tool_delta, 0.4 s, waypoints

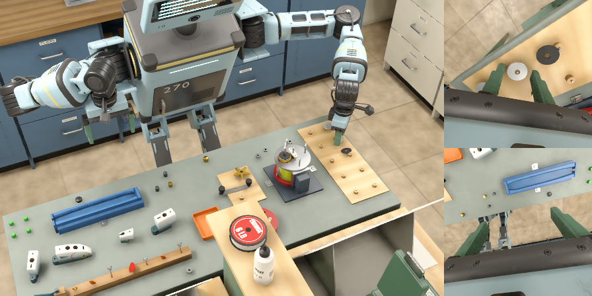R -338 1135 1191, -1 100 -1, -93 -1 -38, 110. L 378 1402 1434, 0 100 -1, -38 0 -92, 46. Base. Camera 1424, -1 71 70, 100 2 0

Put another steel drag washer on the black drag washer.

R500500500 L500499500500500500479 B500500500
